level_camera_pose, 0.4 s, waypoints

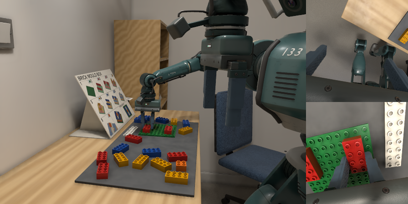R -19 332 1075, 0 100 1, -99 0 15, 30. L 117 96 417, 0 100 0, -8 0 100, 110. Base. Camera 368, 0 20 98, 100 -2 0
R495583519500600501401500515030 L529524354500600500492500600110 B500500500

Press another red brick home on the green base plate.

R495583519500600501401500515042
